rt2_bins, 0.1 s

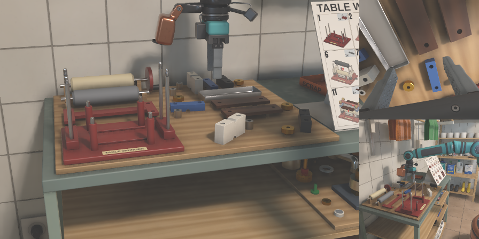R 895 132 867, -1 0 -100, -97 25 1, 70. Camera -106 592 1149, 88 -32 -35, -35 -94 -1

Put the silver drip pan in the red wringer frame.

0 135 124 122 128 128 134 93
